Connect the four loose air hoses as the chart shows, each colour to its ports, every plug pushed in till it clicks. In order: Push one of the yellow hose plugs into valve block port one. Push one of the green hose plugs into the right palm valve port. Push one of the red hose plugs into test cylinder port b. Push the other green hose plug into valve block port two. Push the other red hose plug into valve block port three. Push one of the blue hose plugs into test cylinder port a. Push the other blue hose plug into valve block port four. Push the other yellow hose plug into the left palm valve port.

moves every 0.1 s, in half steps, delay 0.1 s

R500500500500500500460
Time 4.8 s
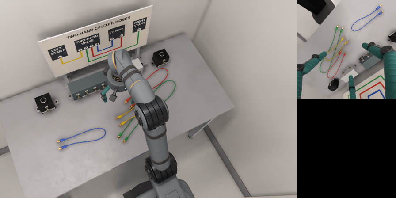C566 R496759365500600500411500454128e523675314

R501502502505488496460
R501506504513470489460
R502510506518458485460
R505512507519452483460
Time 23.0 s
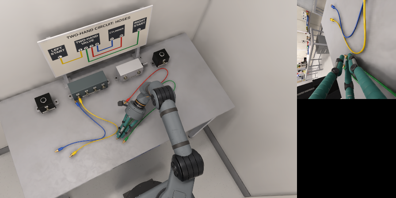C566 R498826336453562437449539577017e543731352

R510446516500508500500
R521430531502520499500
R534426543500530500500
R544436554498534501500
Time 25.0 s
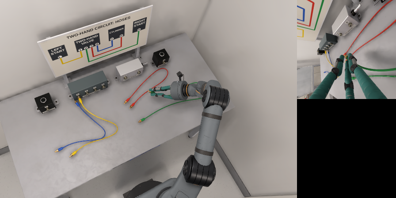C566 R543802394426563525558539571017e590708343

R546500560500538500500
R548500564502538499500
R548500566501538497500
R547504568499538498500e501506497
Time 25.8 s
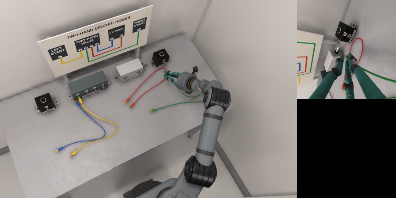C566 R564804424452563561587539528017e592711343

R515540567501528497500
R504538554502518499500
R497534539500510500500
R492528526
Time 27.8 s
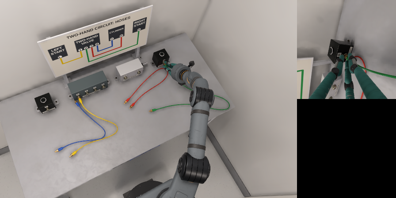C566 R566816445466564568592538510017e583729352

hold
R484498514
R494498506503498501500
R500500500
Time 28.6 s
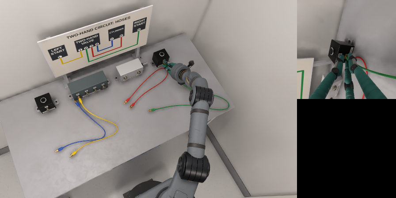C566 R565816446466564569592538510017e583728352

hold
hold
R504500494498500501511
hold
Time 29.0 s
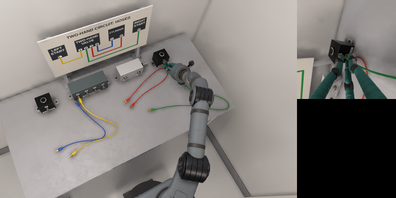C566 R565816446466564569592538510017e583729352

hold
hold
R500502500
hold
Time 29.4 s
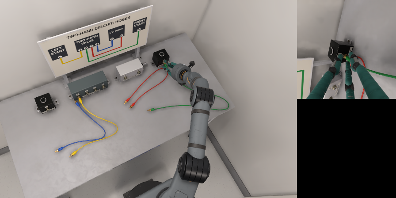C566 R566816445466564569592539510028e584728352

hold
hold
hold
hold
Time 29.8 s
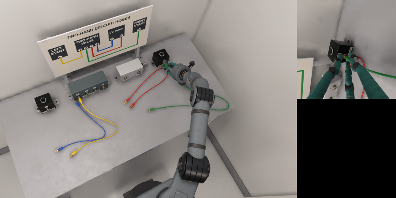C566 R566816445466564569592539510028e584728352

hold
hold
hold
hold
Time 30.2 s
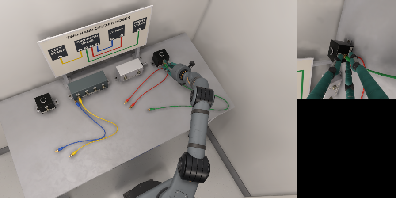C566 R566816445466564569592539510028e584728352

hold
hold
hold
hold
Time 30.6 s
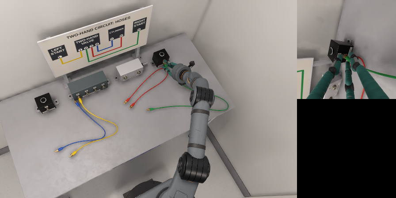C566 R566816445466564569592539510028e584728352

hold
hold
hold
hold
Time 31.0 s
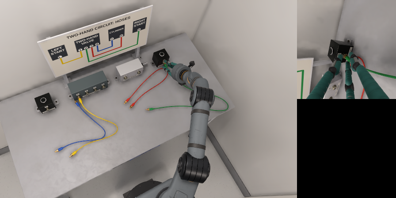C566 R566816445466564569592539510028e584728352

hold
hold
hold
hold
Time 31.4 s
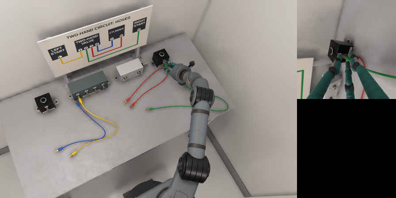C566 R566816445466564569592539510028e584728352

hold
hold
hold
hold
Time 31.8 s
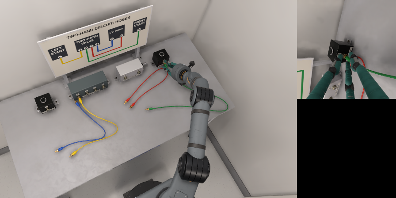C566 R566816445466564569592539510028e584728352

hold
hold
hold
hold
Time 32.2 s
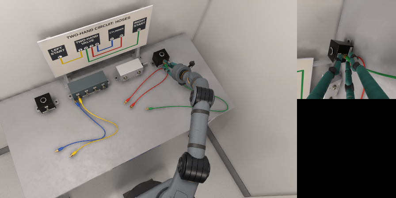C566 R566816445466564569592539510028e584728352

hold
hold
hold
hold
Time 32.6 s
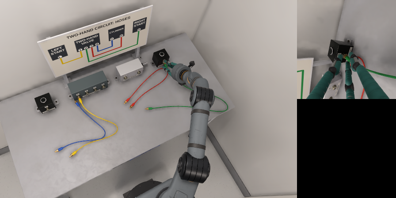C566 R566816445466564569592539510028e584728352

hold
hold
hold
hold
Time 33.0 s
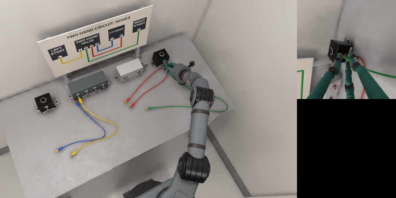C566 R566816445466564569592539510028e584728352

hold
hold
hold
hold
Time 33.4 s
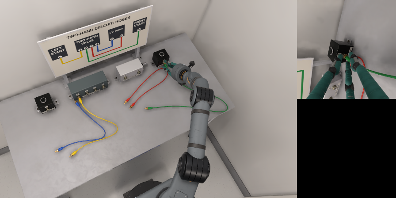C566 R566816445466564569592539510028e584728352

hold
hold
hold
hold
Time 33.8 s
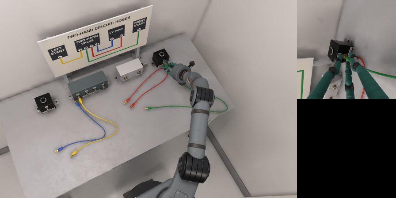C566 R566816445466564569592539510028e584728352

hold
hold
hold
hold
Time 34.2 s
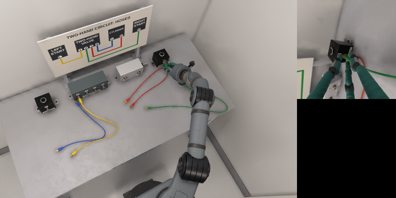C566 R566816445466564569592539510028e584728352

hold
hold
hold
hold
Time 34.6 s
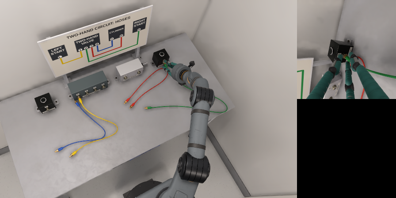C566 R566816445466564569592539510028e584728352

hold
hold
hold
hold
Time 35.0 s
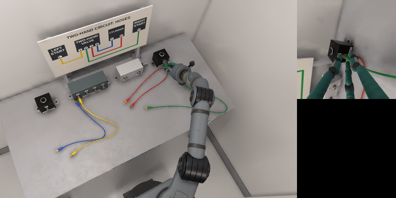C566 R566816445466564569592539510028e584728352

hold
hold
hold
hold
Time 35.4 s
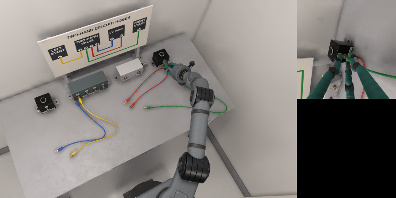C566 R566816445466564569592539510028e584728352

hold
hold
hold
hold
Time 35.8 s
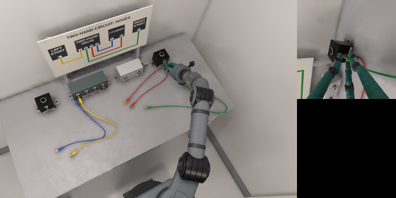C566 R566816445466564569592539510028e584728352

hold
hold
hold
hold
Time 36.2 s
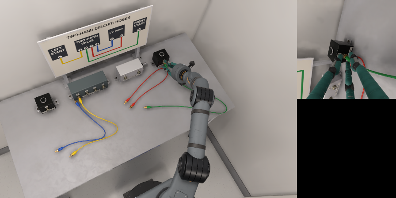C566 R566816445466564569592539510028e584728352

hold
hold
hold
hold
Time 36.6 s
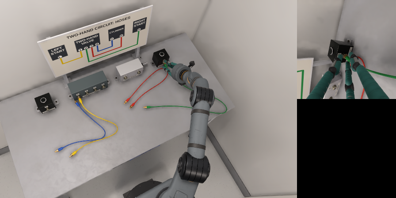C566 R566816445466564569592539510028e584728352

hold
hold
hold
hold
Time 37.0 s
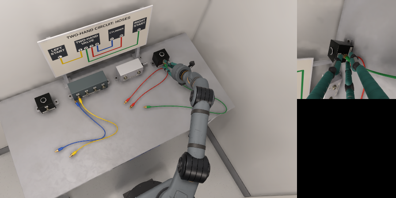C566 R566816445466564569592539510028e584728352

hold
hold
hold
hold
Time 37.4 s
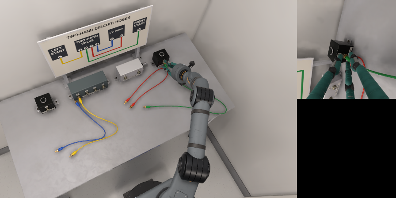C566 R566816445466564569592539510028e584728352

hold
hold
hold
hold
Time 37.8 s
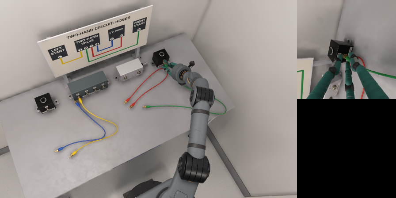C566 R566816445466564569592539510028e584728352

hold
hold
hold
hold
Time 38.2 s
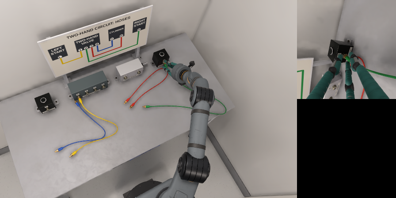C566 R566816445466564569592539510028e584728352

hold
hold
hold
hold
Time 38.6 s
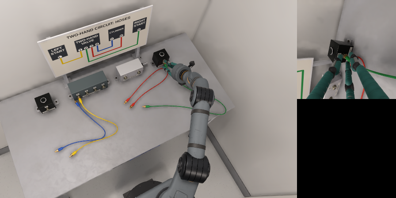C566 R566816445466564569592539510028e584728352

hold
hold
hold
R501478485499494498500
R500456468499486498500
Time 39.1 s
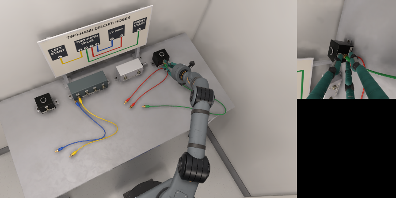C566 R566816445466564569592539510028e584728352

R491448456497476497500
R478456448496466495500
R468468450496460495500
R462480452496460495500
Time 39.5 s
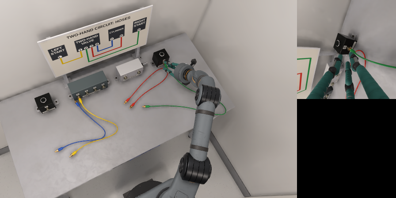C566 R565807438459566563591536522028e587718349

R460486457496462495500
R458490458496460495500
R456496460496460495500
R458498464498460494500
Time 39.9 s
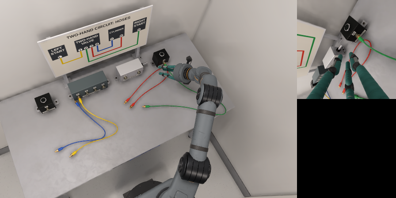C566 R556803428445569548582533546028e587715348

R458500466500460494500
R458500466500462494500
R459500468500464494500
R461502467500462494500
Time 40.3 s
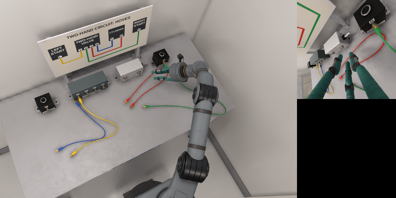C566 R545802419437573527564529571028e583718350

R459502468500462494500
R460502470501462496500
R457504468502462495500
R459506468502462495500
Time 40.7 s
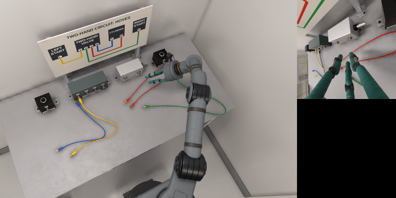C566 R536802413436576509543526586028e577722353

R457504466502462495500
R459506468502464495500
R459508468505464496500
R458512464505462496497
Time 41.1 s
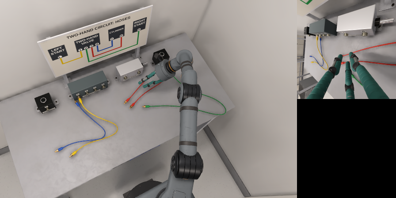C566 R527804406439579492518523596028e569727355

R453516463503462497500
R453522463503462497500
R455528463505462496500
R458534464505464496500
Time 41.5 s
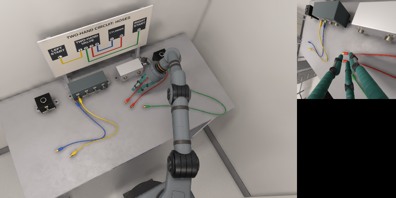C566 R517807398446581478490520598025e559733357

R465536468504472499500
R472536476504478499500
R484530484502488499500
R490522491
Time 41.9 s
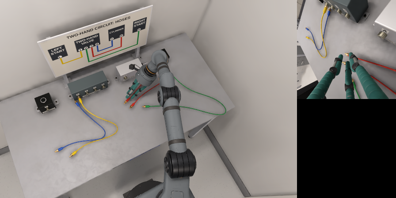C566 R509815391454583469468517593025e550739357

hold
R500502500
hold
hold
